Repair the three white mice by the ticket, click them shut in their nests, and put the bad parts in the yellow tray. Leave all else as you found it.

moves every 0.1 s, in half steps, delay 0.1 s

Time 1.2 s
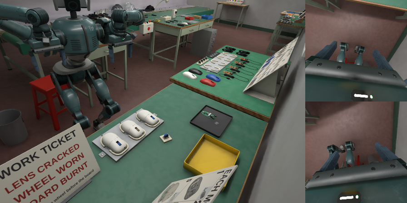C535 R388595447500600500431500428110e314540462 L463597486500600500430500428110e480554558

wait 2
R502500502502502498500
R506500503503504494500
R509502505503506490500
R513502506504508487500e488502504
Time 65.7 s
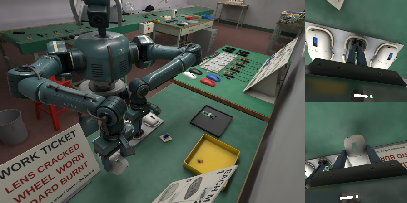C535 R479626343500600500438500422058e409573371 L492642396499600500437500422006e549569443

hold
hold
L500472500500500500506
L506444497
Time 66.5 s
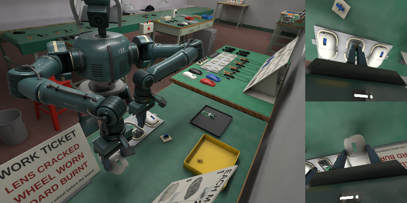C535 R479626343500600500438500422058e409573371 L503629391500600498443498418006e551564448

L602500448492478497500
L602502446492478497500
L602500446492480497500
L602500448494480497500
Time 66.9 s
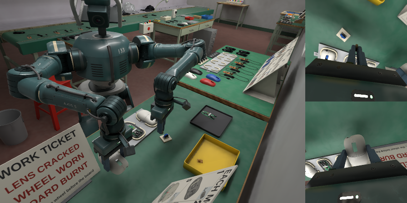C535 R479626343500600500438500422058e409572371 L522629381502600493455495411007e555567451

L604500448494478497500
L600500449492478497500
L600500447492480497500
L600500449492480497500
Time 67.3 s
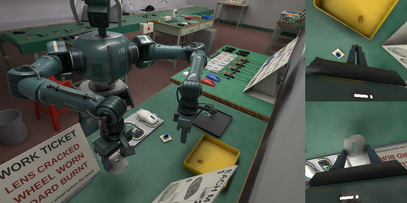C535 R479626343500600500438500422058e409572371 L546629368505599489471491405006e554570449

L596502449492478497500
L587508454492480497500
L560526466496488497500
L532540482498496498500
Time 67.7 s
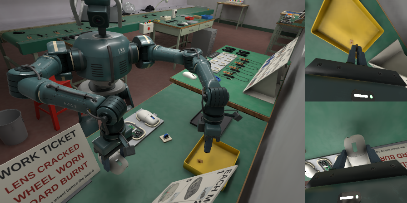C535 R479626343500600500438500422058e409572371 L563631360507599485483486402006e549576442

L513532490
hold
hold
hold
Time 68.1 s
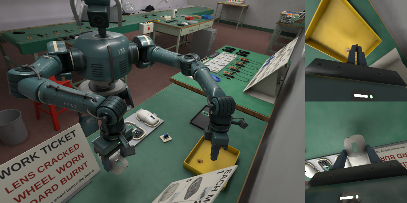C535 R479626343500600500438500422058e409572371 L565636358508598485484486402006e548579440

hold
hold
L500522500
L500542502
L502548502
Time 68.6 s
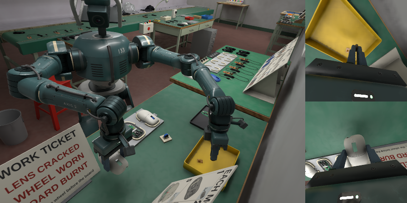C535 R479626343500600500438500422058e409572371 L565639358508599485484486402006e548581440

L502534500
L500524500
L498518498
hold
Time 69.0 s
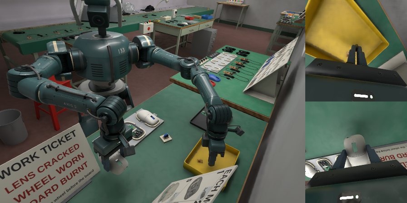C535 R479626343500600500438500422058e409572371 L565646358508598485484486402006e548584440

L500504500
hold
hold
L500500500500500500510
hold
